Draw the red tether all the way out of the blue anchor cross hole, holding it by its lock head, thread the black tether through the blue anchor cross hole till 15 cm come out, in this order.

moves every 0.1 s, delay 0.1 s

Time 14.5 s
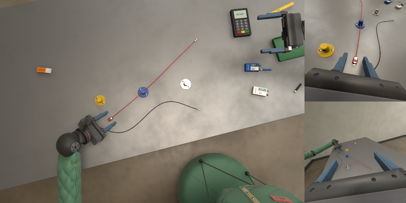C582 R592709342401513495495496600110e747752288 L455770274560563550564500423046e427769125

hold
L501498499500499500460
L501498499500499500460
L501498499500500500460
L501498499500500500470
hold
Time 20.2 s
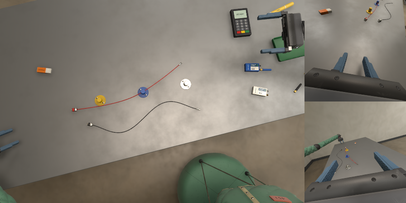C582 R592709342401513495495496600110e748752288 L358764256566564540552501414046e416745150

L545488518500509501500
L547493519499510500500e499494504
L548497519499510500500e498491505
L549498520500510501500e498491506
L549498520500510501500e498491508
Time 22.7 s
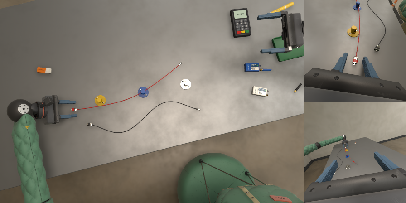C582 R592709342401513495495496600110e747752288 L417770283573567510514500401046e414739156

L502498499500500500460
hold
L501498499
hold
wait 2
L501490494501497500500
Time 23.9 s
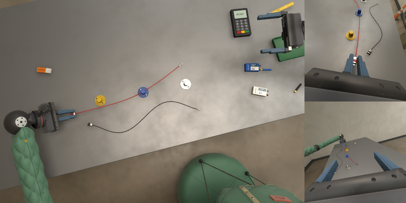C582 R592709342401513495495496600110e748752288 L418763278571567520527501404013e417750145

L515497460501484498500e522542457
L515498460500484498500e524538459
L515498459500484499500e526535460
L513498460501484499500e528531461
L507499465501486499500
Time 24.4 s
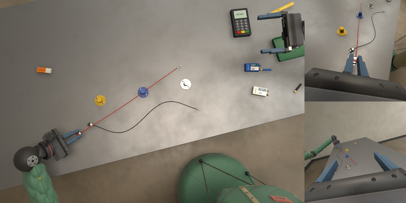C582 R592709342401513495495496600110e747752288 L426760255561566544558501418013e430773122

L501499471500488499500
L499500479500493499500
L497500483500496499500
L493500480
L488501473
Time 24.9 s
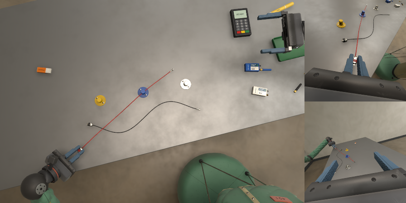C582 R592709342401513495495496600110e747752288 L427760242553564555572501430013e442784108

L480501468e508502488
L473502467
L471502467
L475502471
L480502478
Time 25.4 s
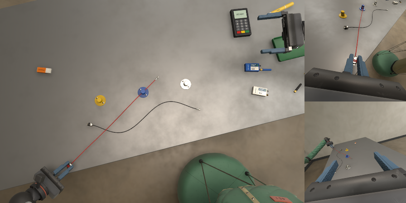C582 R592709342401513495495496600110e747752288 L415762224553564556572500431013e447787102

L487500486
L494499492
hold
hold
hold
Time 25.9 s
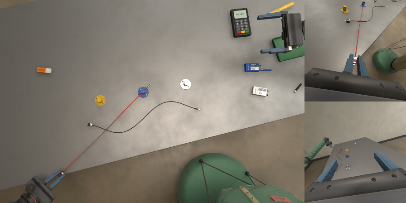C582 R592709342401513495495496600110e747753288 L408763217553564555572500431013e448787100

L500498499
L499498497
L498498495
L497498495
L497498495
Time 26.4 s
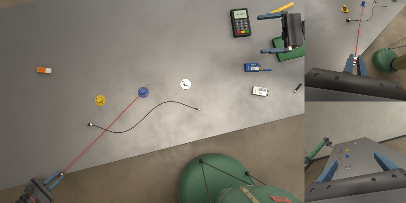C582 R592709342401513495495496600110e747753288 L407763216553564555572500431013e448787100

L497498495
L497498495
L496498495
L497498495
L497498495
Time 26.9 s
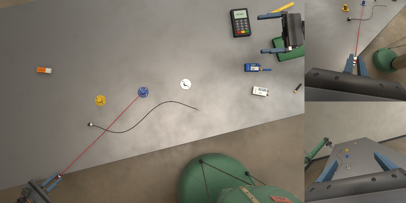C582 R592709342401513495495496600110e747753288 L405763214553564555572500431013e449787100

L497499495
L497499495
L497498495e498495499
L497498496
L497498495
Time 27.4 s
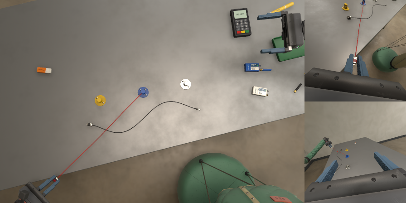C582 R592709342401513495495496600110e747753288 L402763212553564555572500431013e449786099

L497498495
L497498495
L497498496
L497498495
L497498495
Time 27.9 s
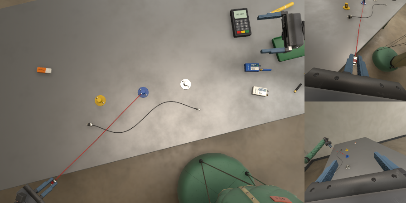C582 R592709342401513495495496600110e747753288 L400763210553564555572500431013e449786099

L497498495
L497498495
L498498496
hold
hold
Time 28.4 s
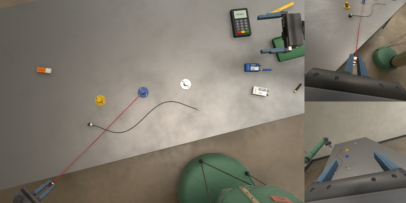C582 R592709342401513495495496600110e747753288 L398763207553564555572500431013e449785099

hold
L493498495500501501500
L485498492500502501500
L478498491500503500500
L473499493500504500500
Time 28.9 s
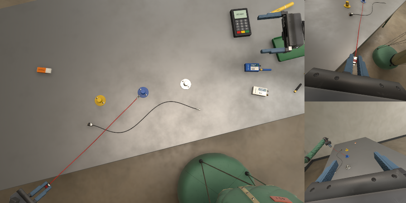C582 R592709342401513495495496600110e747753288 L395763206553565555571501430013e448784099

L471499503500504500500
L471499515500504500500
L472499522499505501500
L473499525499505501500e475475528
L473499526500504501500e476475529
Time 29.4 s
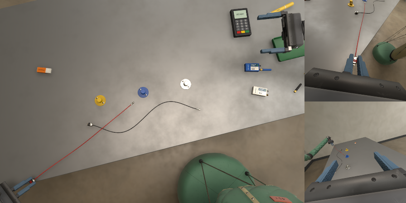C582 R592709342401514495495496600110e747753288 L379763210558564550565500424013e437776110

L474500525500503501500e478477530
L475500525500503501500e479477531
L477501523500503501500e481477530
L480506519500502500500e485481526
L483509516
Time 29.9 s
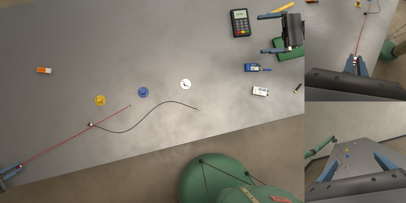C582 R592709342401514495495496600110e747753288 L364765224562565545559500419013e426764125

L487509512
L491507509
L496503504
L500500501
hold
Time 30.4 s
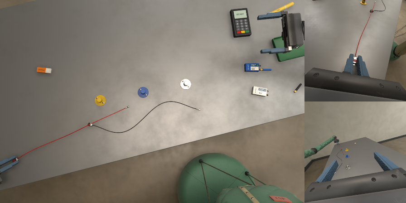C582 R592709342401513495495496600110e747752288 L357770230562565544559499419013e422759132

hold
L501498499501500501519
hold
L501498499500500500500
hold
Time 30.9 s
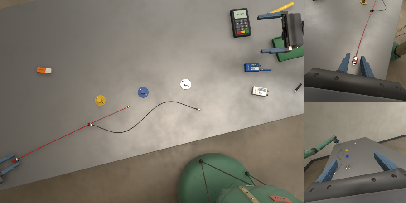C582 R592709342401513495495496600110e747753288 L357770230562565545559501419032e422760132

hold
hold
L506488500500501500500
L512478502500502501500
L519470505500503502500
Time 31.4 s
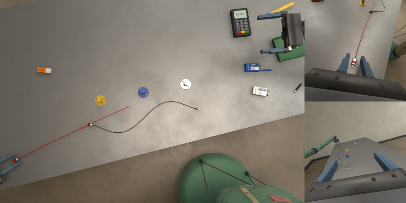C582 R592709342401514495495496600110e747753288 L358767231562565544558500418032e422759132

L526466507500503503500
L537473510500505504500e501499496
L545485512499507505500e502501494
L550493514499508505500e503503494
L552497515500508505500
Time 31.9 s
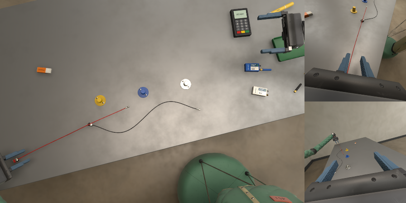C582 R592709342401513495495496600110e747753288 L377755237560570537550503413032e423760129

L552499515500508505500
L552499515499508506500
L552498515499508506500e499497500
L553498515500508505500e498495502
L552498515500508505500e497495504
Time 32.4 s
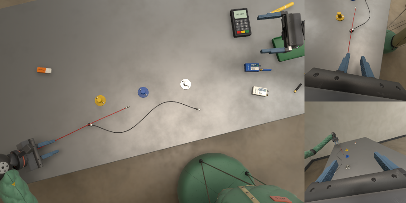C582 R592709342401513495495496600110e747752288 L403755245557577528537507407032e425763126

L551499515499508505500e495492508
L552499516499508505500e494490510
L552498516500508506500e493488512
L552498515500508506500e492486514
L552499515499508505500e491484517
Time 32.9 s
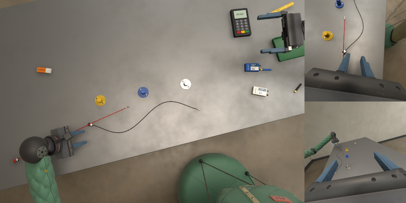C582 R592709342401513495495496600110e747752288 L434755255551584518520509402032e423760129

L552499516499508505500e490481521
L552498516500508506500e489476523
L551498515500508506500
L552498515499508505500
L552498516499508505500
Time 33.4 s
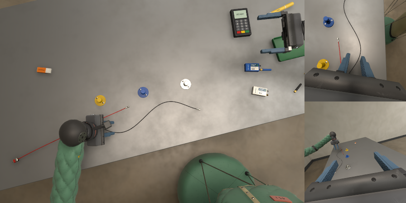C582 R592709342401513495495496600110e747752288 L462755264543590509504509400032e418750140

L552498516500508506500
L552498515500507506500
L551498515499507505500
L552497516499508505500
L551497516500508505500
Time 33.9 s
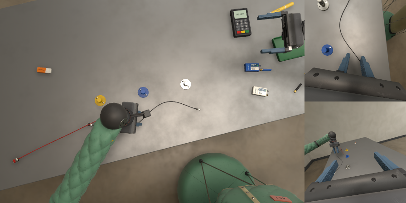C582 R592709342401513495495496600110e747752288 L490755273534594502488506401032e413732160

L551498516500508505500
L552498516500508506500
L551498516500507506500
L550499515500507505500
L544506513499507504500
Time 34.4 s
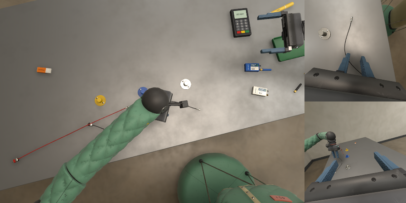C582 R592709342401513495494496600110e747752288 L518755282523597497473503404032e416704189

L534514510500505504500e522465547
L526521508500504503500e519475540
L519525506500503501500e515487533
L513523504500502501500e513487526
L509518502e513483520
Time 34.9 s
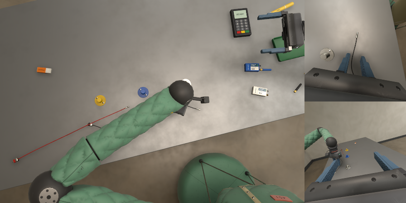C582 R592709342401513495495496600110e747752288 L533766287517598493465500406032e426688212

L505508500e509488512
L502501499
hold
hold
hold
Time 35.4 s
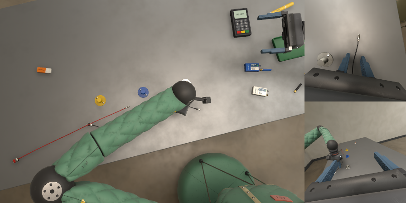C582 R592709342401513495495496600110e747752288 L535770288516598493465500406032e429683216

hold
L501499500
L501500500
L501502500
L501502500
L501502500
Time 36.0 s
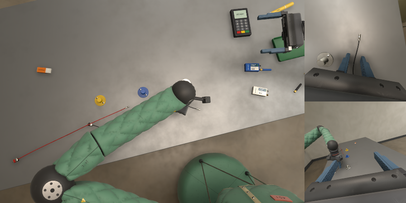C582 R592709342401513495495496600110e747752288 L535771288516598494465500406032e429683217

L501502499
L501502499
L501502499
L501502499
L501499499
hold
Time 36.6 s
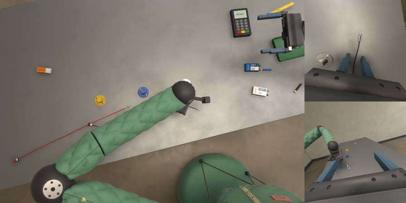C582 R592709342401513495495496600110e747752288 L535772288516599494465500406032e430683217

hold
hold
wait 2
L501499499500500500468
hold
hold
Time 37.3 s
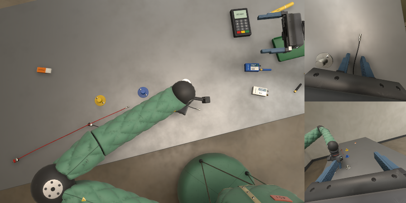C582 R592709342401513495495496600110e747752288 L535772288516598494465500406030e430683217

hold
hold
hold
hold
hold
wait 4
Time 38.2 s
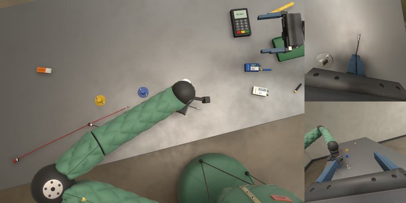C582 R592709342401513495495496600110e747752288 L535772288516598494465500406001e430683217

L492495498500497500500
L482491498500492500500
L473487497500488500500
L468486497500485501500
L466488496500484501500e485519470
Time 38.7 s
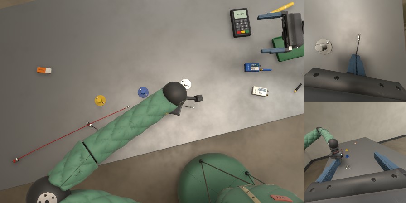C582 R592709342401513495495496600110e747752288 L526769287517598496478500402001e425686209

L465491496500484500500
L465495496500485500500
L466498496500485501500
L466499495500484501500
L465498495500484501500
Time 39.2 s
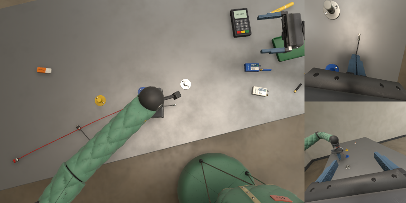C582 R592709342401513495495496600110e747752288 L506766286517598501508500400001e417700189

L466498495500485501500
L467498496500485501500
L469499496500484501500
L468499496500484500500
L469498496500485500500
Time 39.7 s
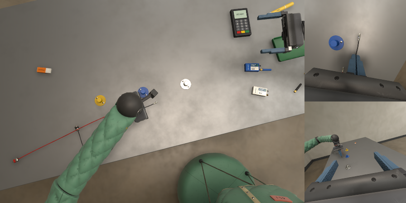C582 R592709342401513495495496600110e747752288 L487766283516599506538500407001e413717173

L471499497500485501500
L477501501500487501500
L484503505500489501500
L490504507500491501500
L493503506500493500500
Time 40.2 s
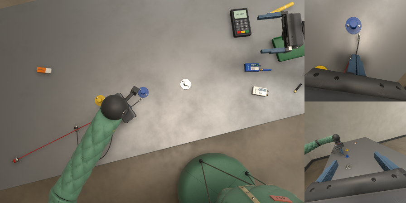C582 R592709342401513495495496600110e747752288 L474767284514599510559500419001e413729165

L497501503500496500500
hold
L501498499
hold
hold
L504499502
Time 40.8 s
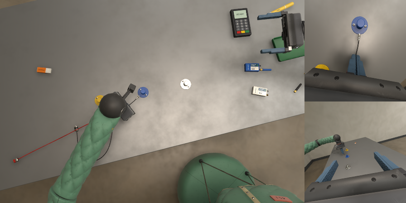C582 R592709342401513495495496600110e747752288 L472768286513599510563500423001e413728166

L506499505
L506498505
L506498504
L506498503
L506498504
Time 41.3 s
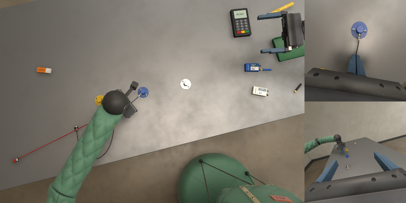C582 R592709342401513495495496600110e747752288 L475769289513599510563500423001e413724169

L506498504
L506498505e501486513
L509498507501499500500e502484516
L512499508e502481517
L512498509500499500500
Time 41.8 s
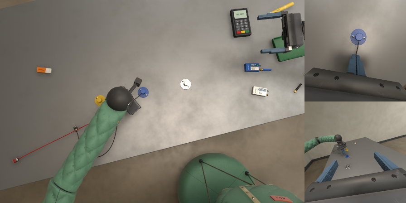C582 R592709342401513495495496600110e747752288 L478769292513599511564500423001e413718173

L512498509500498500500
L512498508
L511498507500499500500
L507498504500499500500
hold
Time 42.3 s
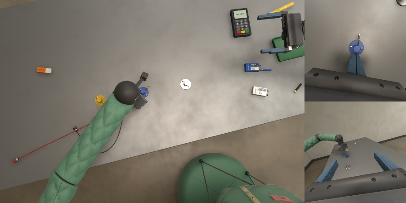C582 R592709342401513495495496600110e747752288 L484769297513599511566500425001e415709181

hold
hold
L501498499500500500533
hold
hold
hold
